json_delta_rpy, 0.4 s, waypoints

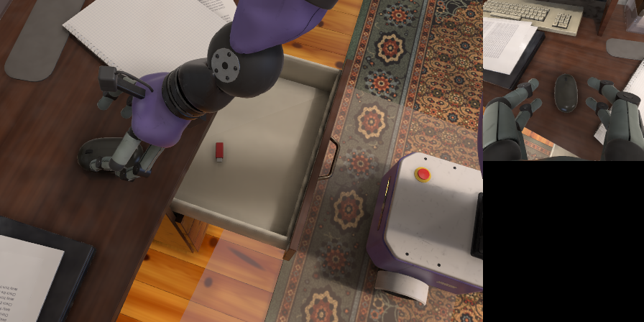R 667 289 841, 68 25 -69, 36 -93 1, 76, tips 18 -46 147, 18 46 146, -18 46 146, -18 -46 146. Camera 417 459 1347, 13 -36 -93, -94 -33 0

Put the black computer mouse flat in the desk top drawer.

{"arm": {"position": {"x": 39.7, "y": 6.8, "z": -68.1}, "rotation": {"roll": 0.7, "pitch": -0.5, "yaw": 0.0}, "thumb": {"thumb_x": 0.0, "thumb_y": 0.1, "thumb_z": 0.0}, "index": {"index_x": 0.0, "index_y": 0.3, "index_z": 0.0}, "middle": {"middle_x": 0.0, "middle_y": 0.3, "middle_z": 0.0}, "ring": {"ring_x": 0.0, "ring_y": -0.3, "ring_z": 0.0}}}
